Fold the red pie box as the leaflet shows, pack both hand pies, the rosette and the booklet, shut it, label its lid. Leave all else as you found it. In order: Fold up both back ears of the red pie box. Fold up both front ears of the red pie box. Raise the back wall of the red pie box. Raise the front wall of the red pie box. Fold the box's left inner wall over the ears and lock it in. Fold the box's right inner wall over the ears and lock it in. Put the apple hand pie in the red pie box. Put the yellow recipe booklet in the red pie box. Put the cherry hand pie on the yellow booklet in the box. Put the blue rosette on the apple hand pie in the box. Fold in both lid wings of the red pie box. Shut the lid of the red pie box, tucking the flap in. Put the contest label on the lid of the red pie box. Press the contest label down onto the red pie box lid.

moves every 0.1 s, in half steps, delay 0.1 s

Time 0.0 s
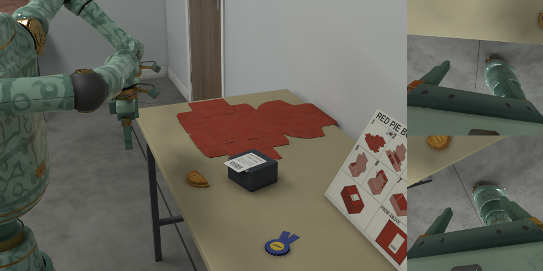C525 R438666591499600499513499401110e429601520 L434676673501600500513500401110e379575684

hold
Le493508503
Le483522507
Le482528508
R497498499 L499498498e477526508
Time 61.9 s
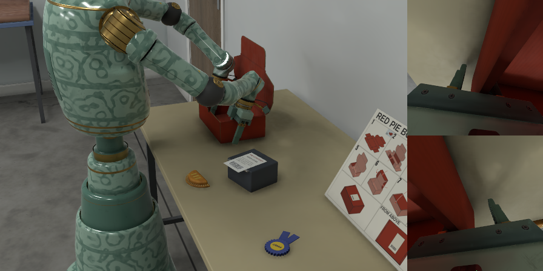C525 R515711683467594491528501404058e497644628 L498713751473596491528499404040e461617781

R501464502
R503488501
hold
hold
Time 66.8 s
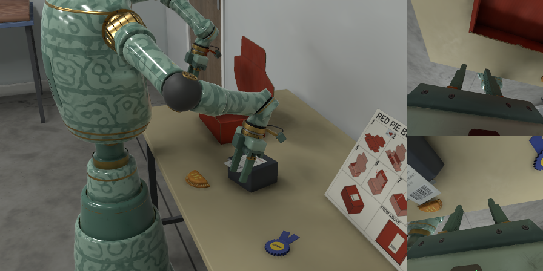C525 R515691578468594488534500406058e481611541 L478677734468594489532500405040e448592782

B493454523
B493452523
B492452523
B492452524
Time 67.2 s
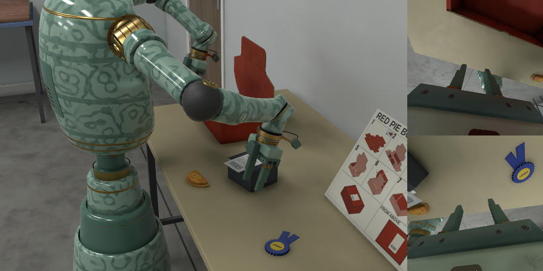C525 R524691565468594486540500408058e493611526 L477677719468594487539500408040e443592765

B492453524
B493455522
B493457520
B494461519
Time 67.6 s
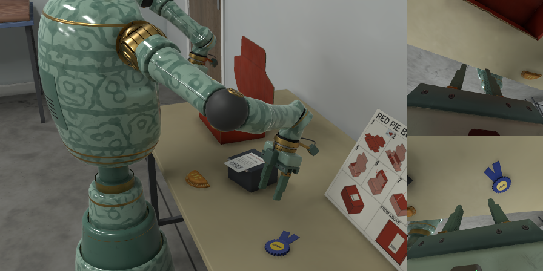C525 R535691553470594484546500411058e507611512 L477677703469594485545500411040e440592747

B494466517
B495472514
B496477511
B497483508
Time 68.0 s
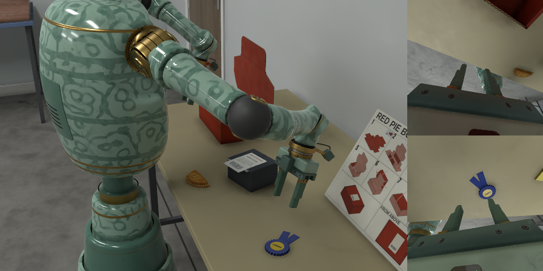C525 R543691544470594483551500414058e517611502 L477677691470594483550500413040e438592733

B498490505
hold
L497500503
hold
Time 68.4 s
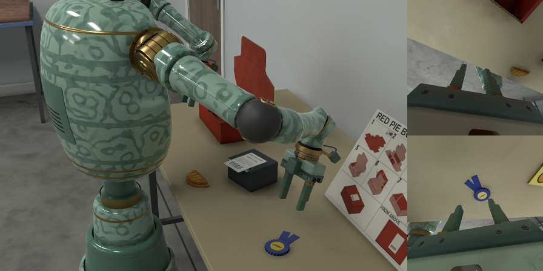C525 R546691542471594482552500415058e521611499 L478677687471594483551500414040e438592729

hold
hold
hold
hold
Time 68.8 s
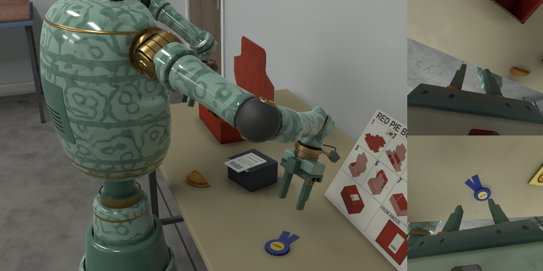C525 R546691542471594482552500415058e520611499 L478677688471594483551500414040e438592729

R514476472501508493500 L504472470496524491500
R529460442503514486509 L509450435490550482508
R541474417504516483500 L511466408491560480500
R549498405506518484509 L510500398491560480507
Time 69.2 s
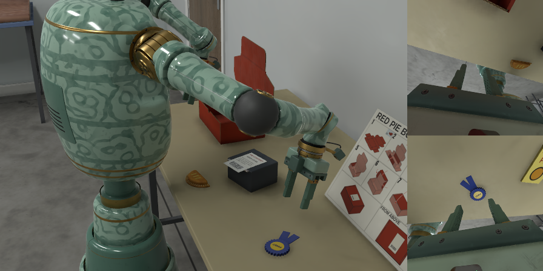C525 R549687536475595484547498412067e518605495 L479672681474595484535494406047e439589728

R554510403506518484500 L510526396492560482500
R554512403504516483509 L508536397494560481508
R551516400504516483500 L507540395494560481500
R549520401506518484510 L507540395495560483507
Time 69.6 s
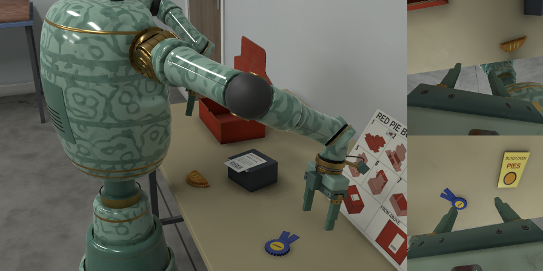C525 R560688515484598491535497406085e514595491 L480675659482598490488488401062e453595720

R550522403508518483500 L510538396497562484500
R548526408507518486504 L514536396499562483507
R536542428505516487500 L512540397500562485500
R523556453506514489500 L509546400501560487503
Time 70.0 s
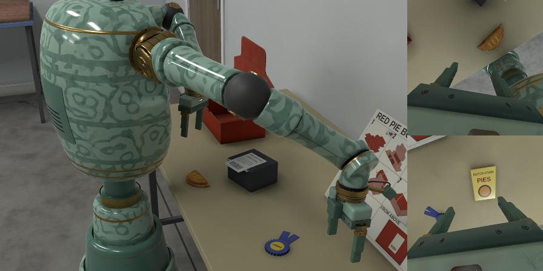C525 R570693494495600497522498402099e514596491 L482683636490599495444490418076e467604704

R511540480503510492500 L508556416503558486500
R502516495501504497500 L506562439503552488500
L503550466503536492500
L502532488502520495500
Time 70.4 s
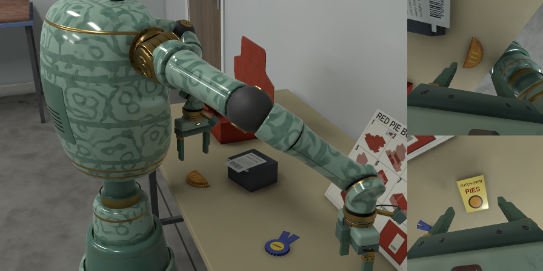C525 R574701487500600500515500401099e515603493 L484695618498600499414498449079e475615685

L500516500
hold
hold
hold
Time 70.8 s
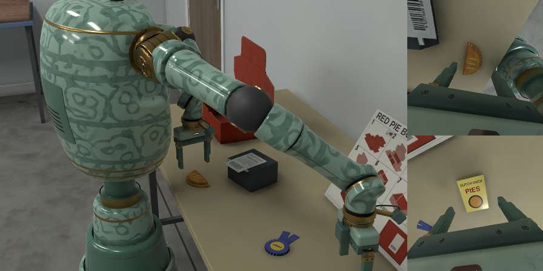C525 R574701487500600500515500401099e515603493 L484700616500600500410500457079e475618683

hold
R498498501
R498496501
hold
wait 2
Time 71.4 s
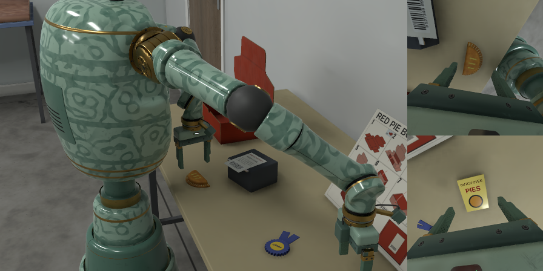C525 R574700488500600500515500401099e515602493 L484700616500600500410500456079e475618683

R500534500500502500500 L498532510498502501500
R501566502500506500497 L497564519498502501497
R502570504 L497568514
R501552502499502498497 L498552505500500500497
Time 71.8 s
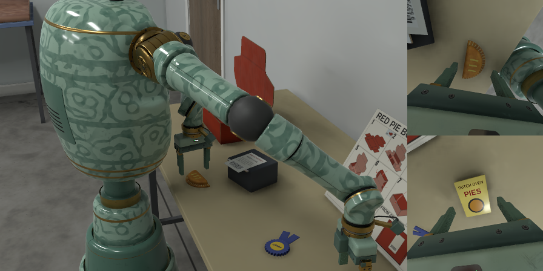C525 R574709488500600500513500401096e516609495 L484708619500600500410499457076e473623684

R499538498 L497536499
R497526499500500500497 L497526499499500498497
R498514501
R500504500500500500497 L498504501500500500497
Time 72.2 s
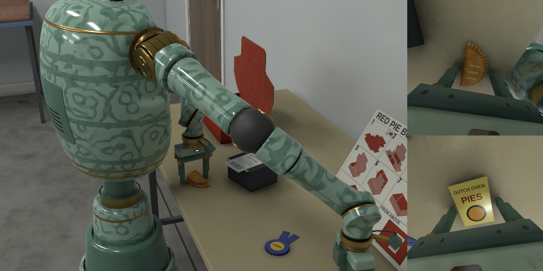C525 R574717488500600500512500401090e517617498 L483716619500600499410500457070e470629683

R500500500 L500500500
R500500500500500500497 L500500500500500500497
hold
R500500500500500500497 L500500500500500500497
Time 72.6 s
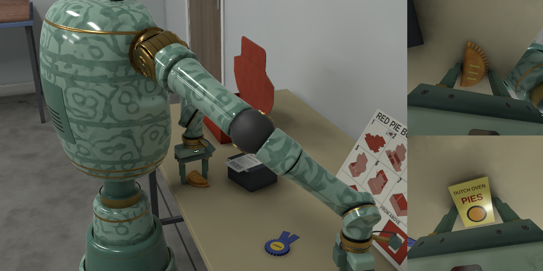C525 R574717488500600500512500401084e518618499 L484716619500600499410500457064e470629682

hold
R500500500500500500497 L500500500500500500497
hold
R500500500499500498497 L500500500500500500497
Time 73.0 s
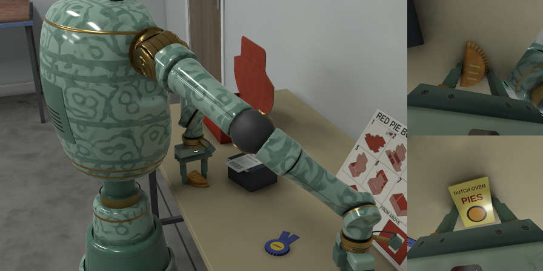C525 R574717488500600500512500401078e518618499 L484716619500600500410500457058e470629682

hold
R500500500500500500497 L497500499500500500497
hold
R500500500500500500497
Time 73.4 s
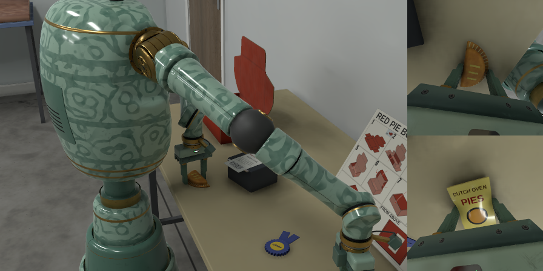C525 R574717488500600500512500401073e517618499 L484716619500600500410500457053e470629682

hold
R500500500500500500497 L500500500500500500497
L500500500500500500496
hold
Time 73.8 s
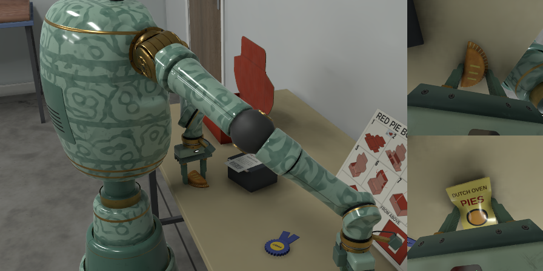C525 R574717488500600500512500401069e518618499 L484716619500600500410500457051e470629682

hold
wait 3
R498452505 L500454504500496500500
R496410515499502498500 L503410516500488500500
R485410546499504498500 L507408547500478500500
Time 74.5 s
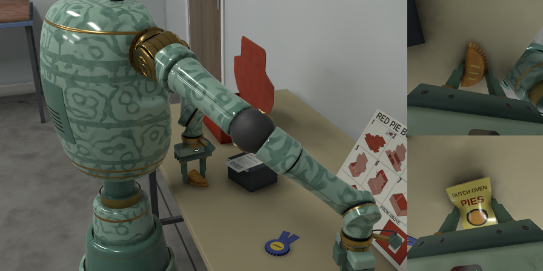C525 R574714488500600500512500401069e517614497 L484713619500600500410500456050e471627684

R474436581500506500500 L511434580501470502500
R469458600501508502500 L517454601501466502500
R468470607503508501500 L520466607500464500500e453466588
R468474607503508501500 L518470608500464500500
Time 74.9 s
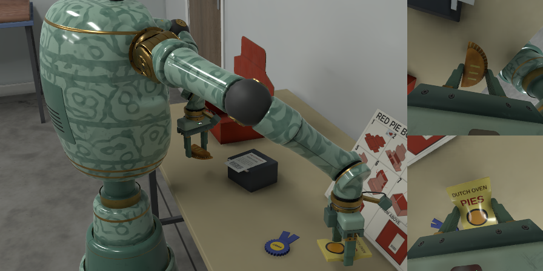C525 R569699503500600499508499400069e514598492 L486697634500600500421500439050e469614698

R466474608500508500500 L520470607500464500500
R466476608500508500500 L522470606500466500500
R468476607503508501500 L523470605501466502500
R467476606503508501500 L526470606501466502500
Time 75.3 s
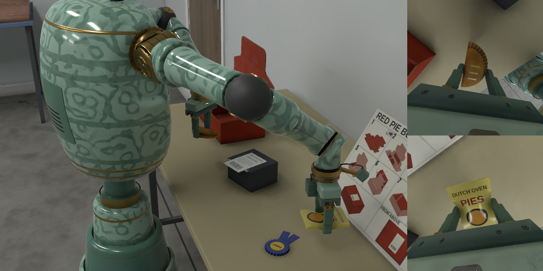C525 R563694526500600499502499400069e515596492 L491691657500600499440500420050e457607715

R467476606500508500500 L528470606502466499500
R467476606500508500500 L527472604502464499500
R467478606503508501500e523550529 L528472606500464500500
R467480606503510501500e530550539 L528472606500466500500
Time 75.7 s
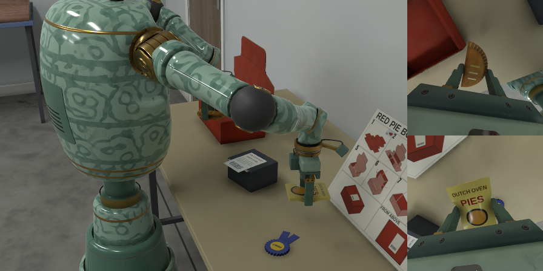C525 R556689549500600499496499400069e518604495 L497684680500600499463499407050e447601724

R467480606500510500500e532558549 L528474606503466501500
R467482606500508500500e534560559 L529480607503466501500
R468484607503508501500 L531486607502466499500
R468482607503508501500 L529496607502464499500
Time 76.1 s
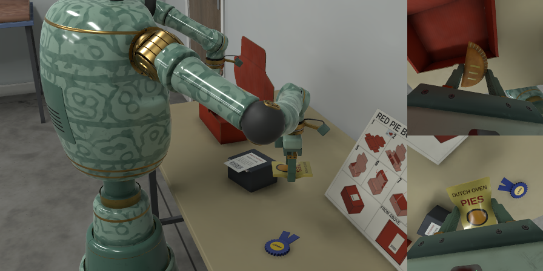C525 R549684572500600499490499400069e525617505 L504679703500600499488499401050e441597727

R467482606500508500500 L527506608502464499500
R465480606500508500500 L524524603502466499500
R465482606501508502500 L521542593502468499500
R468492603503508501500 L513546562502474499500
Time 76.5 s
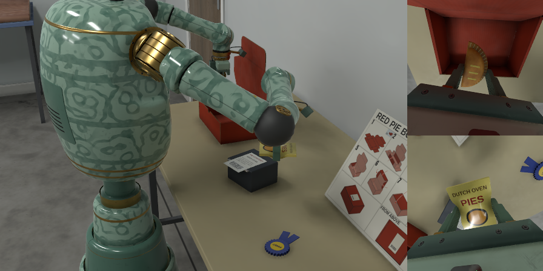C525 R543680596501600499485500401069e533626524 L510681727500600499515499401050e442601726

R470502593503508501500 L506540530502482499500
R478516561500506500500 L503524507502492499500
R488526529500504500500
R497520508e491520508
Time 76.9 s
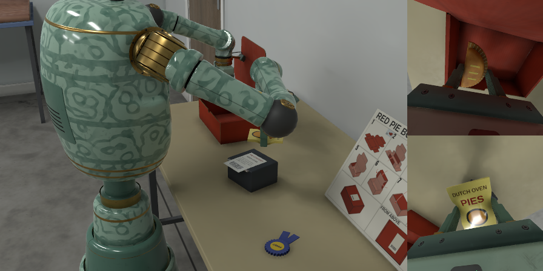C525 R537681615500600499479499402069e537630542 L512689736500600499529499404050e446607723

hold
hold
hold
hold
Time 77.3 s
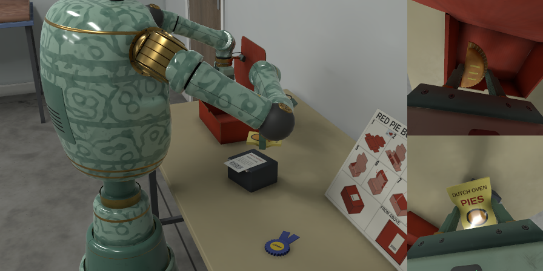C525 R537683616500600500479500402069e536632543 L512689735500600500529500404050e446607723

hold
hold
R499498498
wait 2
R499500498
hold
L497522497
L495564493
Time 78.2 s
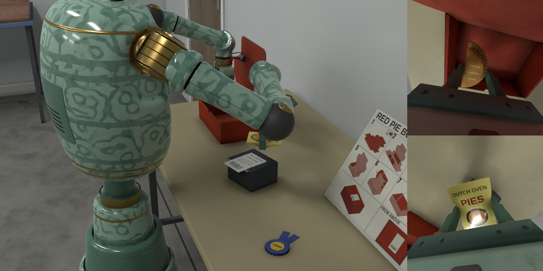C525 R537683615500600500479500402069e536632543 L512689735500600500529500404050e446607723

L495594493
L498600496
L499584498
L499554498502502499500
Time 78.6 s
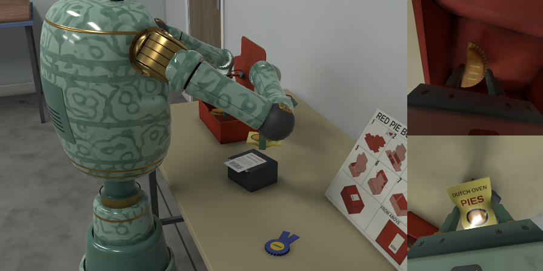C525 R537684616500600500479500402069e536632543 L512709734499600499529499404050e450619717

L499526498
hold
L500502500500500500517
hold
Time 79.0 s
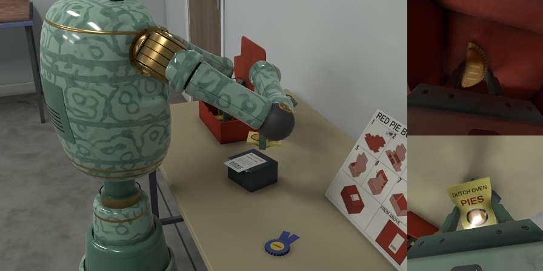C525 R537683615500600500479500402069e536632543 L512714734500600500528500404052e452624712

hold
hold
L498474501e492474521
L498428501e477440547
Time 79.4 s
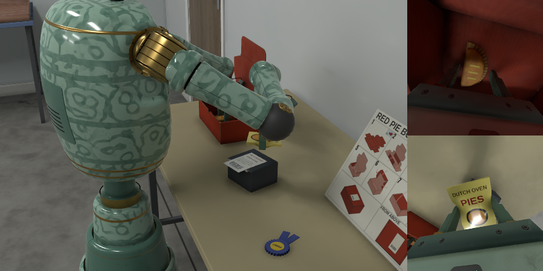C525 R537684615500600500479500402069e536632543 L512714734500600500528500404067e453624712

L498396501e468424553
L497386499e469424544
L499384498
L500384500
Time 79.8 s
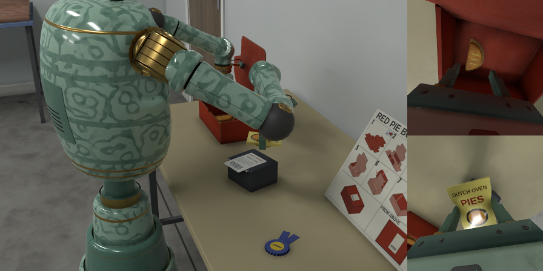C525 R537683615500600500478500402069e536632543 L511693734500600500528500404067e447610722

L500408500
L500450500500498500500
L500482500
hold
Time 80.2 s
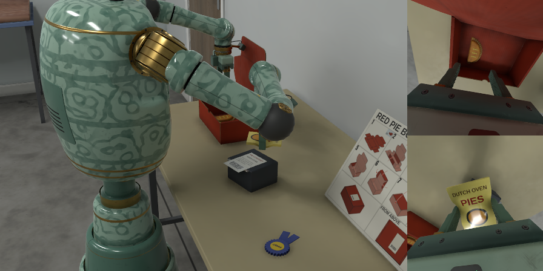C525 R537684615500600500479500402069e536632543 L512677734500600500528500404067e443600726

hold
hold
B500500501
B502503508
B506508521
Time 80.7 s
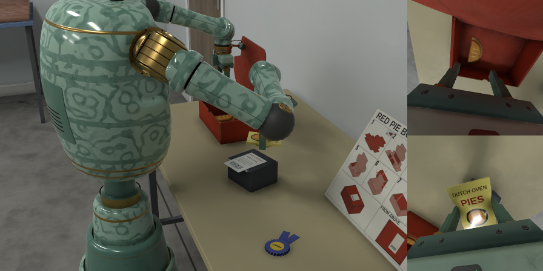C525 R537683616500600500479500402069e536632543 L511677735500600500529500404067e443600726

B510514535
B514519548
B517523559
L498500501 B518525567
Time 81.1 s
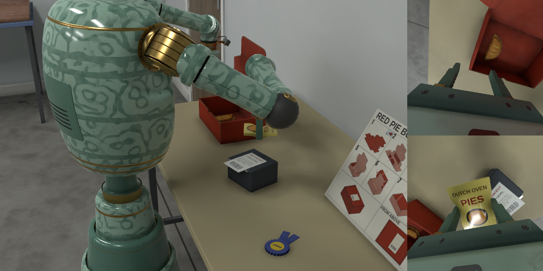C525 R534684637500600500490500400069e541632561 L495677752500600500540500408067e431600734

B519527572
B519528573
B519528570
B518525564
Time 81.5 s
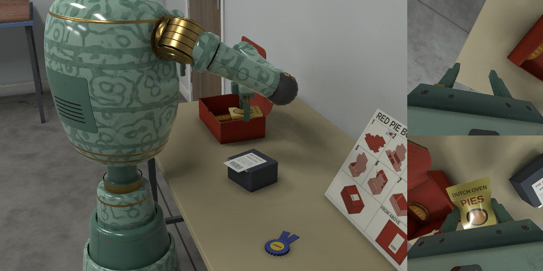C525 R524684674500600500512500401069e547632600 L461677778500600500558500419067e403600746

B515521556
B512517545
B509512531
B505506516
